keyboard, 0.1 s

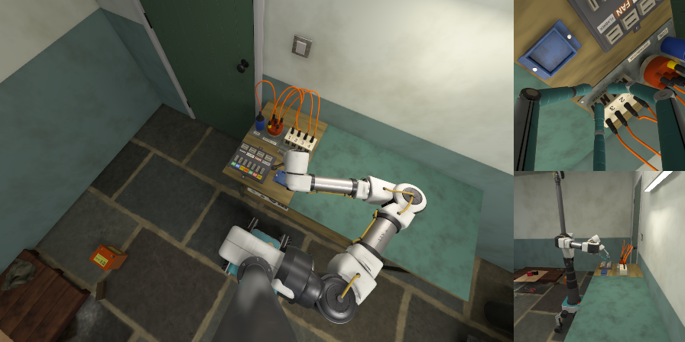R 152 883 407, 6 89 45, 12 -45 88, 26, tips 0 -19 199, 17 10 199, -17 10 200. Base. Camera 1069, 0 93 36, 100 0 0

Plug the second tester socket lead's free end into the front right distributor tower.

-
